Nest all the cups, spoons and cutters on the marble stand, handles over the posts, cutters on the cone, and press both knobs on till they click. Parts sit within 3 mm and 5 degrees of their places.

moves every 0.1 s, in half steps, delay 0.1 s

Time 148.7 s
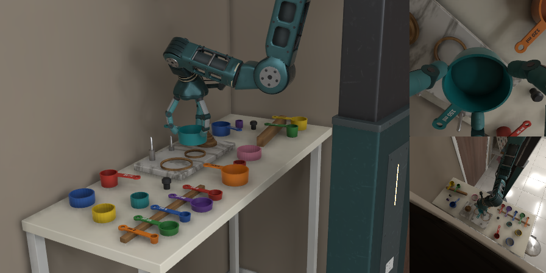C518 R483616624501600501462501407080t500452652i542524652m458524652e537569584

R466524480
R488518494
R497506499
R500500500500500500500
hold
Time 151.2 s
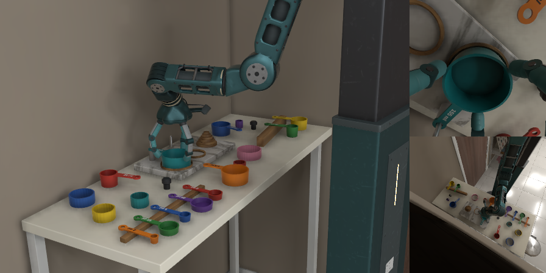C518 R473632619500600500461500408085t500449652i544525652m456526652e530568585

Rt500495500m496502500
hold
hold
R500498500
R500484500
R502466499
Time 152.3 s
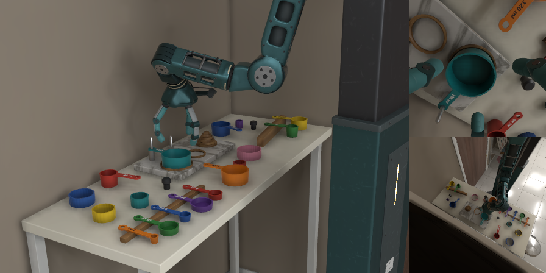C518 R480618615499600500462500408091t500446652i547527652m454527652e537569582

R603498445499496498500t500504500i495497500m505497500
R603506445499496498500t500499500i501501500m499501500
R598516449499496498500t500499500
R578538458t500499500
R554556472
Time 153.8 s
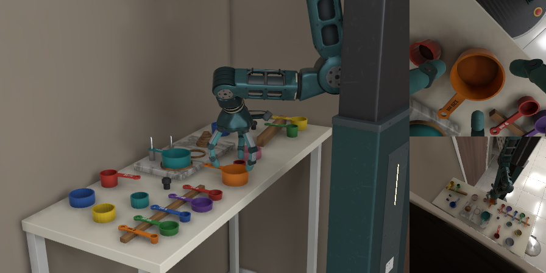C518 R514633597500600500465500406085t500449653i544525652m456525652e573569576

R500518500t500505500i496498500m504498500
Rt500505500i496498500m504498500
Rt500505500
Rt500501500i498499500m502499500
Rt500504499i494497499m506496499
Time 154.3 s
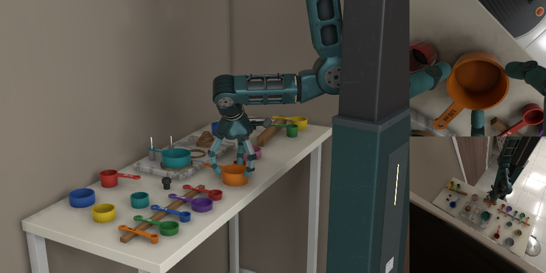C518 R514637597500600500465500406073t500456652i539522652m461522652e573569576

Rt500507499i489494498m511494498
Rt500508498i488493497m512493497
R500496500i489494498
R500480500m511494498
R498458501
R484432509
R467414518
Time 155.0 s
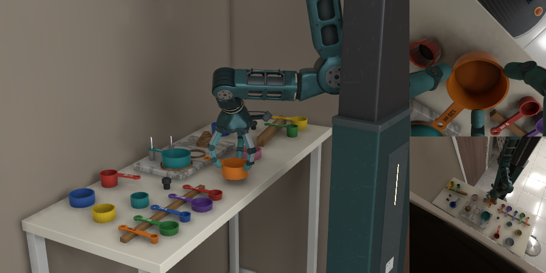C518 R514630597500600500465500406071t500456652i538522652m462522652e573569576

R434426534
R407452548500502500500
R387476559500504500500
R385494563502504499500
R393500560502504499500
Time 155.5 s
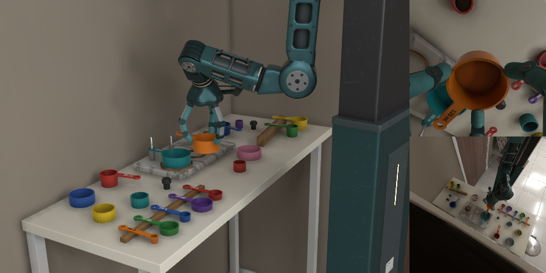C518 R492616609500600499463500407071t500456652i538522652m462522652e552571578

R404500552501504502500
R435512536
R465522520501502502500
R486518507
hold
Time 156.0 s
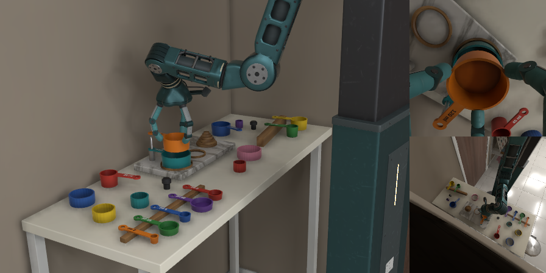C518 R473620619501600500461500408071t500456652i538522652m462522652e530568585

hold
hold
R499510498
R499522498
R499530498
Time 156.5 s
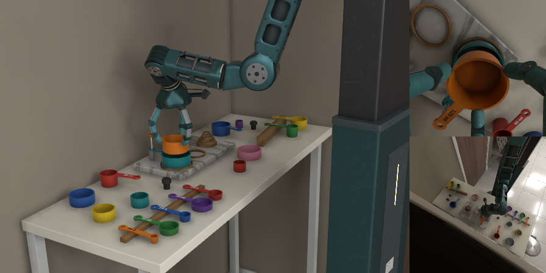C518 R473621619500600500461500408071t500456652i538522652m462522652e529567585

R502532499
R500530500
R500526500
R500514500
hold
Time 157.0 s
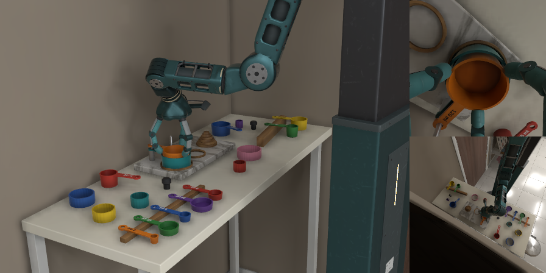C518 R473629619500600500461500408071t500456652i538522652m462522652e529567585

hold
Rt500505499i492495498m508495498
Rt500502500i497498500m503498500
Rt500499500i501500500m499500500
Rt500499500i501501500m499501500
Rt500498500i502501500m499501500
Rt500498500i502501500m498501500
Rt500495500i504502500m496503500
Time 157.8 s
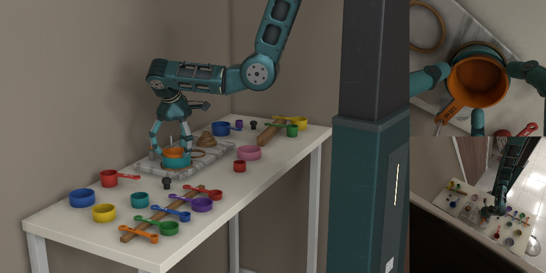C518 R473629619500600500461500408076t500454652i540523652m460523653e530568585

Rt500495500i504502500
hold
hold
R500498500
R500482500
R502462506
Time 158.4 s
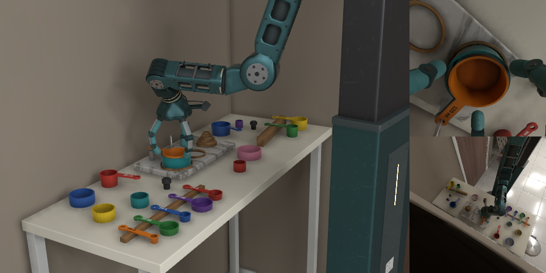C518 R473629619500600500461500408085t500449652i544525652m456525652e530568585

R511442526
R524436552500504500500t500503500i498499500m502499500
R535454583500510500500i497498500m503498500
R544478606499514498500t500506500i492495499m508495499
R548490618500516500500t500500501i499500500m501500500
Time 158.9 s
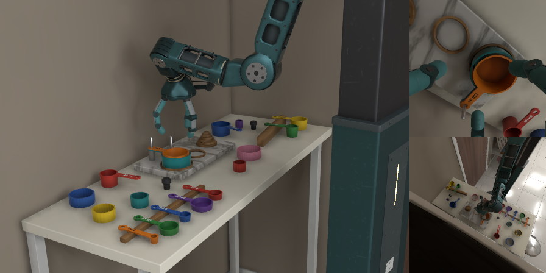C518 R478616629500600500458500409082t500451652i543525652m457525652e530567588

R549492619502518499500t500504500i496497500m504497500
R549492617502520499500t500499500i502501500m498501500
R549492617502522499500
R549492617502522499500t500499500i502501500m498501500
R549492619502522499500
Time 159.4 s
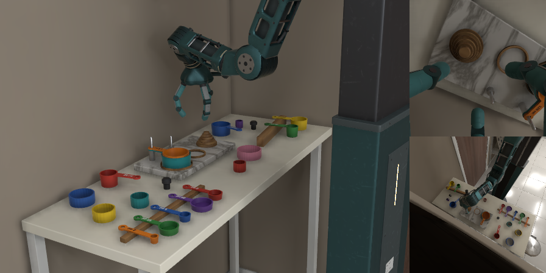C518 R491614661500600499443499418076t500453652i540523652m460523652e528564602

R549492619502522499500
R548492618503520501500
R546492609503516501500
R540492596502512499500
R530494574502508499500
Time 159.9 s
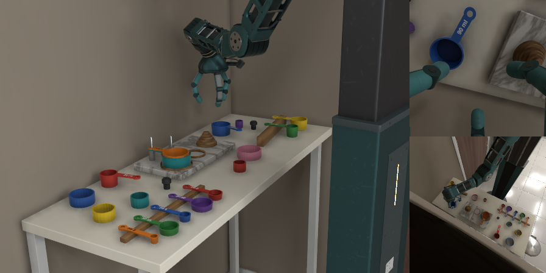C518 R504612692500600499429499430077t500453652i541523652m459523652e526552624

R520496550503506501500
R509498523
hold
hold
hold
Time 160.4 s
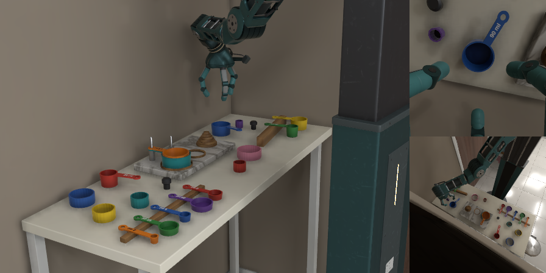C518 R509611704500600500425500433077t500453652i541523652m459523652e525544634

R500500500
hold
R500510500e500508500
R500526500e500524500
R500542500e498536501
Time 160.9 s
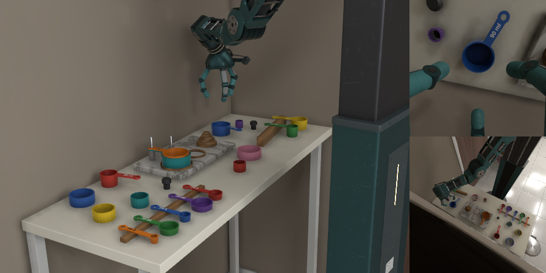C518 R509612704500600500425500433077t500453652i541523652m459523652e525544634

R500550500e499540503
R500548500e498540501
R500542500e500540500
R500538500e500540500
R500536500e500540500
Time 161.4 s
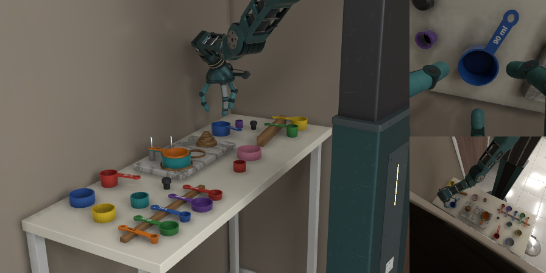C518 R509625704500600500425500433077t500453652i541523652m459523652e525555634

R500528500e500542500
R500514500e502530499
hold
hold
hold
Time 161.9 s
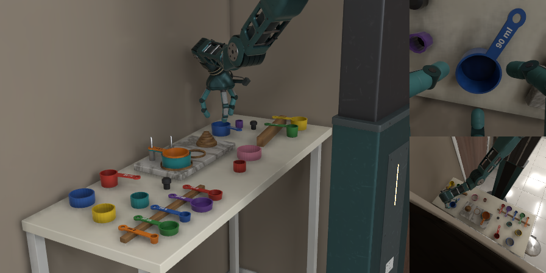C518 R509629704500600500425500433077t500453652i541523652m459523652e525563634

hold
R499514498
R499528498t500502500i498499500m502499500
R500534500t500504500i496497500m505497500
R500530500t500501500i498499500m501499500
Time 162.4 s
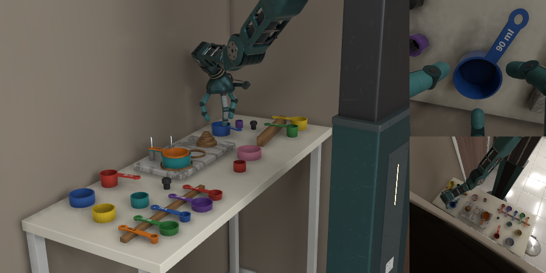C518 R509633704500600500425500433075t500454652i540523652m460523652e525562634

R500518500
Rt500499500
hold
Rt500503500i498499500m502499500
Rt500505500i496498500m504498500
Rt500505500
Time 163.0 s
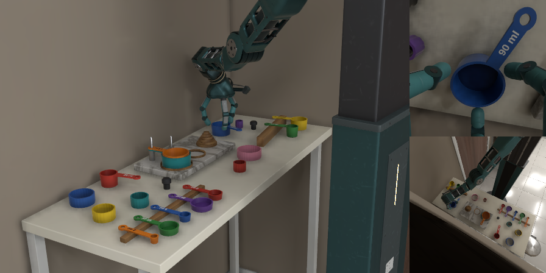C518 R509637704500600500425500433072t500456652i538522652m461522652e524561635

Rt500505500i496498500m504498500
Rt500501500i498499500m502499500
Rt500504499i494496499m506496499
Rt500508498i490494497m510494497
Rt500509498i489494497m511494497
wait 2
R500496500
R500486500e499482503
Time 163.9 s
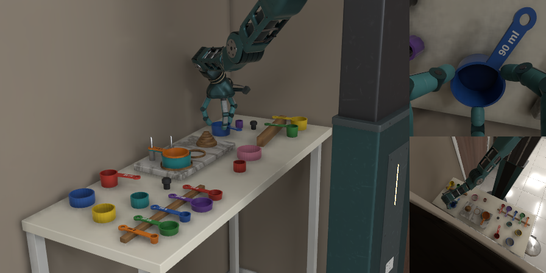C518 R509637704500600500425500433063t500461652i534520652m465520652e524561635

R500470500e498462504
R500454500e498454501
R501444497e501458497
R501442497e502460496
R500448500e500456500
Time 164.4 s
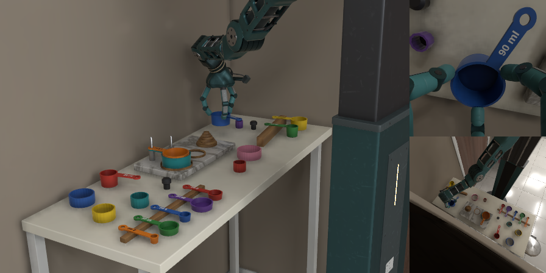C518 R509626704500600500425500433063t500461652i534520652m465520652e525553635

R500454500e499454503
R500456500e499454503
R500460500e498452504
R500470500e497448507
R500484500
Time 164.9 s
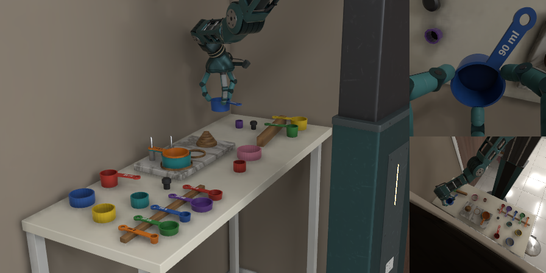C518 R509614704500600500425500433063t500461652i534520652m465520652e525540635

hold
hold
hold
hold
R506498484500512500500
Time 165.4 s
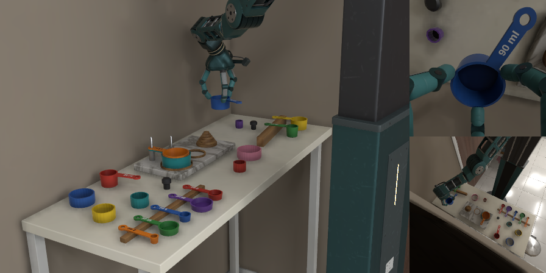C518 R509613704500600500425500433063t500461652i534520652m465520652e524537635

R509500467500524500500
R512502450500544500500
R513502442500564500500
R508502441497576499500
R500502447497580499500
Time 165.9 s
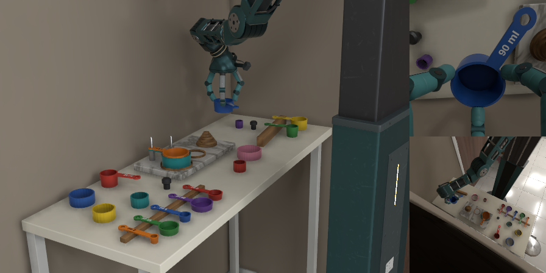C518 R511613693500600501406500467063t500461652i534520652m465520652e526542630

R494500456497580499500
R492502464501578502500
R495500475511562509500
R497500478523542518500
R498500480531536527500
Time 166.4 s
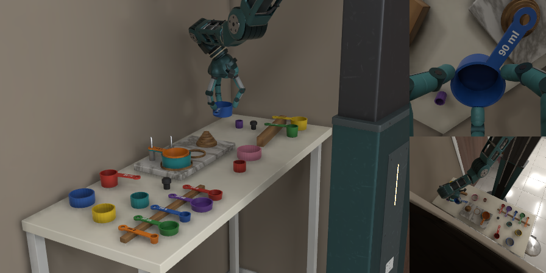C518 R510614683496600507405494530063t500461652i534520652m465520652e526543628

R498500480534538532500
R498500480528550534500
R496500483521562537500
R493500486510568535500
R493502486501572533500
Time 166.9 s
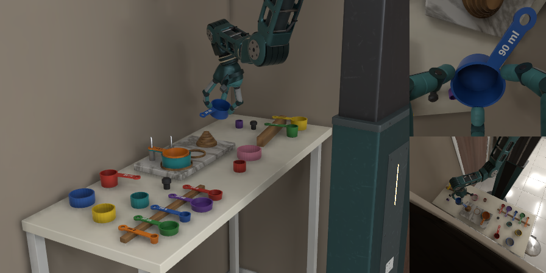C518 R508613679479590539435458563063t500461652i534520652m465520652e538558610

R495502486493574532500
R495500486486574529500
R494498487478572525500
R493498486473572521500
R490500485465570517500
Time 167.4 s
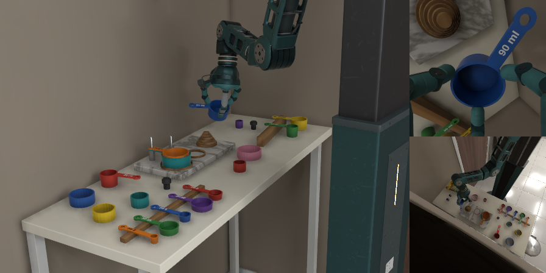C518 R507613675485590541502459591063t500461652i534520652m465520652e541560606

R489500484459566511500
R485498474455562505500
R478500462453554499500
R462500434465534495500
R445500407479512495500
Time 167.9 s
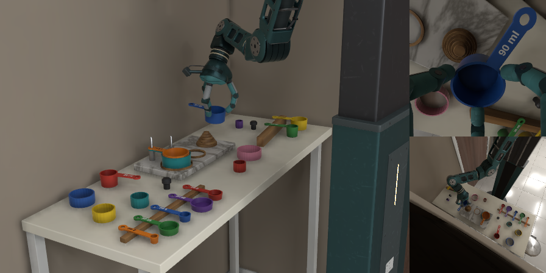C518 R502614666496599510554494584063t500461652i534520652m465520652e539557614

R435502389488498496500
R431502387491494497500
R431502390493496497500
R432502391
R436504398
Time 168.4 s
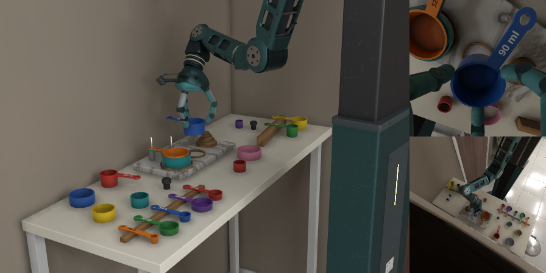C518 R484614637500600500554500584063t500461652i534520652m465520652e535560602

R442508406
R459520434
R479532466
R493526490
R499510498
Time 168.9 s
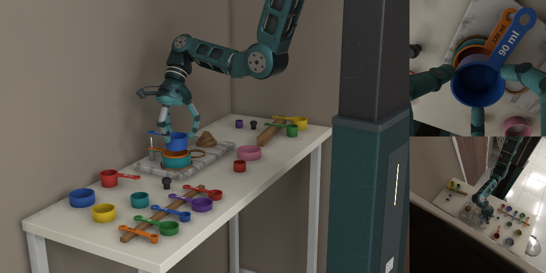C518 R473619619500600500554500584063t500461652i534520652m465520652e535562593

R501502502
hold
hold
R499506498500502500500
R499516498502504499500
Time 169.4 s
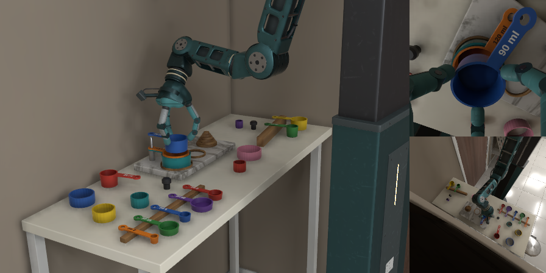C518 R473620619500600500554500584063t500461652i534520652m465520652e535562593

R499524498
R500528500
R500528500
R500524500
R500514500
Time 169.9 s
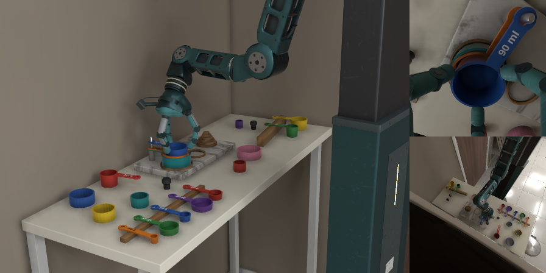C518 R473627619500600501556499583063t500461652i534520652m465520652e535562593

R500506500
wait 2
Rt500507498i492494498m508494498
Rt500503499i497498499m503498499
Rt500499500i501500500m499500500
Rt500499500
Rt500498500i501501500m499501500
Rt500498500i502501500m498501500
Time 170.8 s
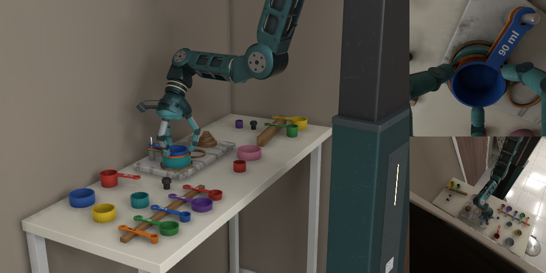C518 R473628619500600501556499583066t500459652i535520652m464521652e534562593

Rt500495500i504502500m496502500
Ri504502500
Ri503502500
hold
R500498500t500499500m499501500
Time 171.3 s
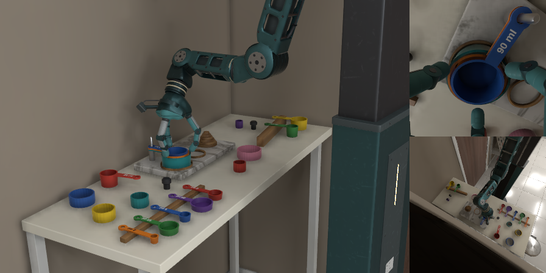C518 R473628619500600501556499583075t500454652i539523652m460523652e534562593

R500486500
R504468502
R522460524
R543460551t500502500i499499500m501499500
R563466576t500501500
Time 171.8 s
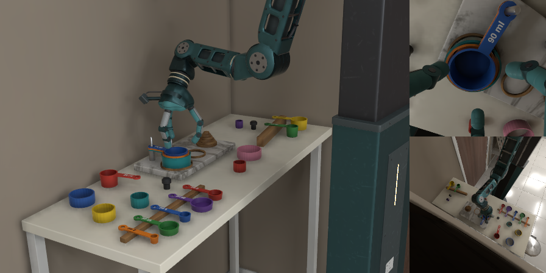C518 R476622622500600501556499583076t500453652i540523652m460523652e536563593

R574474590t500505499i494496499m506496499
R581480595503502501500t500503500i497498500m503498500
R581482595506506501500t500503500i497498500m503498500
R579482593512510506500t500500501i501500501m500500501
R581482592518514509500
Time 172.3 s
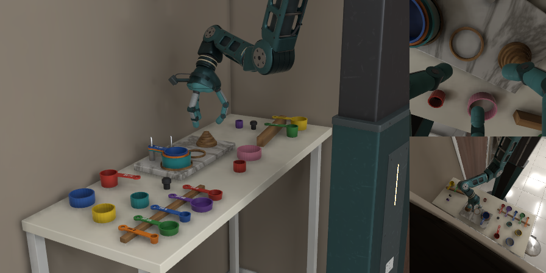C518 R496615646498600503558499581067t500458652i536521652m464521652e540562601

R583480591522516507500
R581480592524514503500t500501500
R581480592523510501500
R580480591520506498500
R576482581527494493500
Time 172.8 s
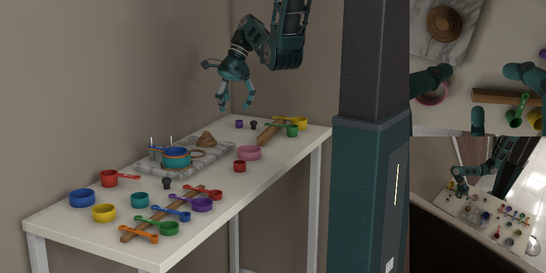C518 R518610671493597522567488573068t500458653i537521653m464521653e547561606

R568482570537476487500
R553486551540458480500
R536490534538446474500
R526494523533440467500
R521494520526436465500
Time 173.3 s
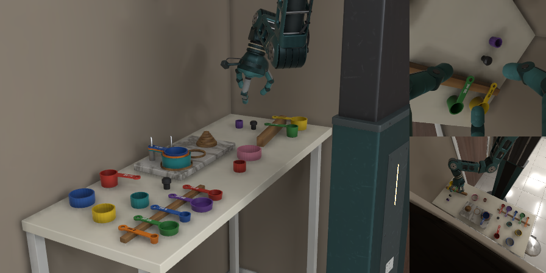C518 R533606687495586550536455581068t500458653i537521653m464521653e550560609

R518494519518434463500
R517494517513434462500
R518494519504434461500
R518492519499434460500
R518492519490434461500
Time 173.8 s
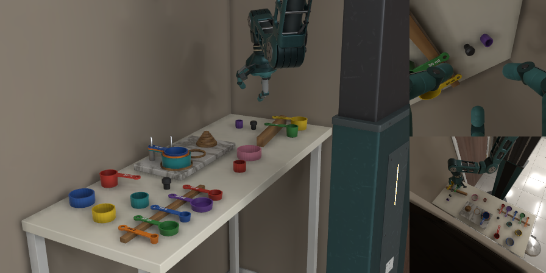C518 R539604692490582556467444576068t500458653i537521653m464521653e549560609

R518492519483436461500
R520490522472438463500
R523490526464444466500
R520492522461462476500
R514494517463482485500
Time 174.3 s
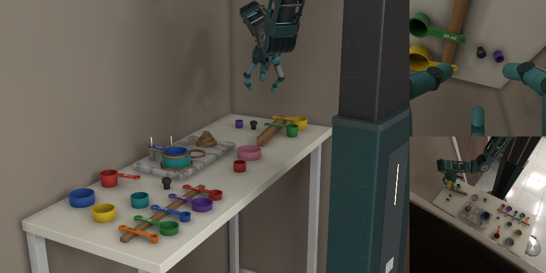C518 R544602698493595529417478551068t500458653i537521653m464521653e546553623

R512494514463492489500
R511494512464494491500
R523490518475478493500
R541482527489452495500
R566472535497442499500
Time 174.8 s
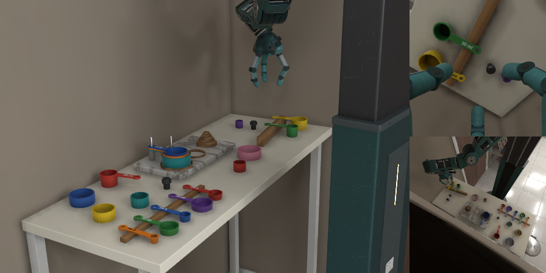C518 R549600702500600501408499539068t500458653i537521653m464521653e543535643

R591460539500448500500
R598452536502460499500
R595452529502470499500
R578460521500482500500
R554472514
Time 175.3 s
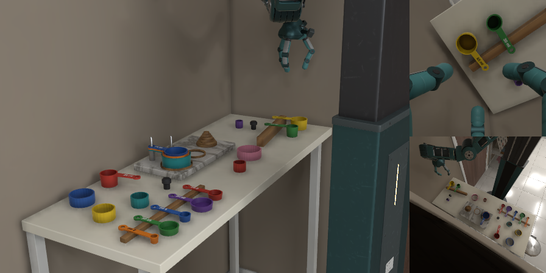C518 R573589711500600500400500501068t500458653i537521653m464521653e553534645

R528484509502498499500
R511494502
hold
hold
hold
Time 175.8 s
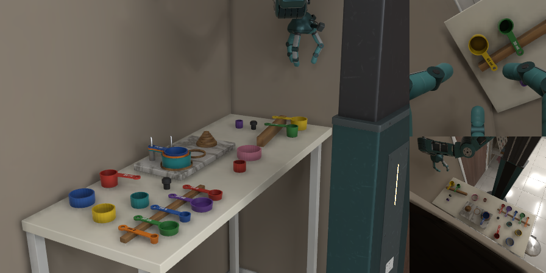C518 R579586712500600500400500499068t500458653i537521653m464521653e558532646

R498504501
R498512501e498510501
R500524500e498526501
R499536498e500538500
R500544500e500540500
R500552500e500540500
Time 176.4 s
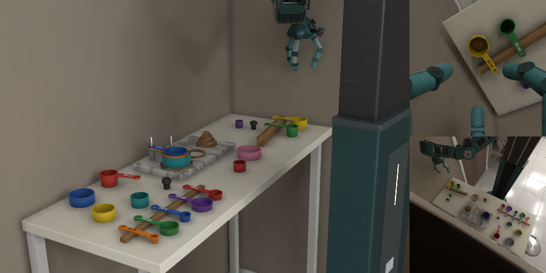C518 R578591712500600500400500499068t500458653i537521653m464521653e557537646

R500546500e500540500
R500540500e500540500
R500540500e500540500
R499538498e500540500
R499536498e500538500
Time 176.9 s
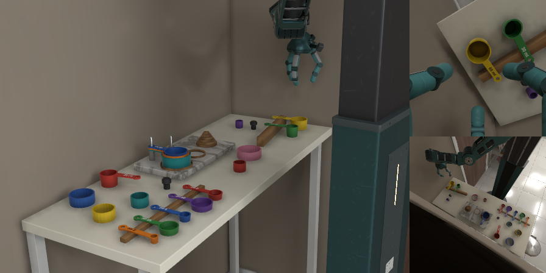C518 R578603712500600500400500499068t500458653i537521653m464521653e557547646

R500534500e500536500
R500536500e499536503
R500538500e500538500
R500536500e500538500
R500536500e500538500
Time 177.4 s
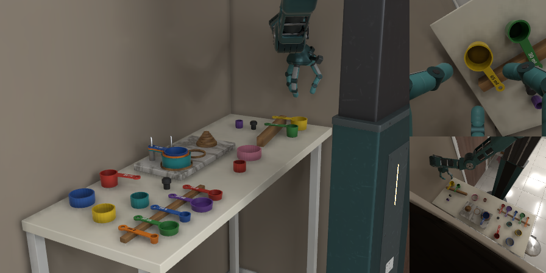C518 R578613712500600500400500499068t500458653i537521653m464521653e557557646

R500536500e500538500
R500538500e500538500
R500538500e500538500
R500538500e500538500
R500536500e500538500
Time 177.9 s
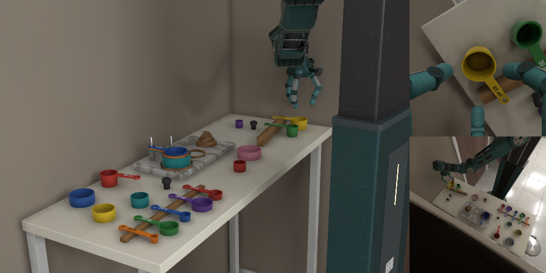C518 R578623712500600500400500499068t500458653i537521653m464521653e557568646

R499528498e500538500
R499516498e498530501
hold
hold
hold
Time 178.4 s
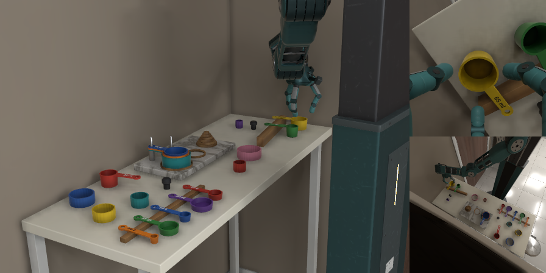C518 R578629712500600500400500499068t500458653i537521653m464521653e557576646

R500502500
hold
R500506500
R499518498
R499530498t500502500i499499500m502499500
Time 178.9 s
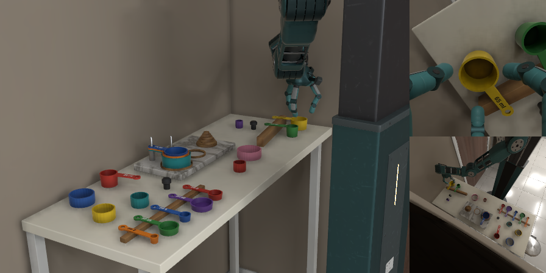C518 R578630712500600500400500499068t500458653i537521653m464521653e557576646

R499534498t500505499i494497499m506497499
R499530498t500501500i499499500m501499500
hold
R500504500
Rt500502500i499499500m501499500
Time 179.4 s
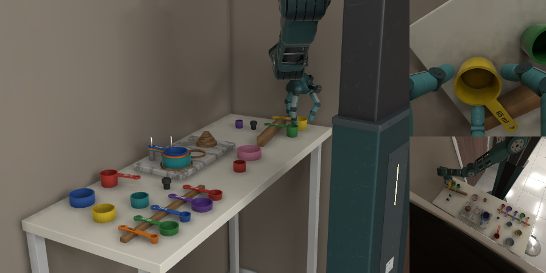C518 R578637712500600500400500499064t500460653i535520652m466520652e557576646

Rt500505500i496498500m504498500
Rt500505500
Rt500505500i496498500m504498500
Rt500502499m502499499
Rt500505498i493496498m507496498
Rt500508497i489494496m511494496
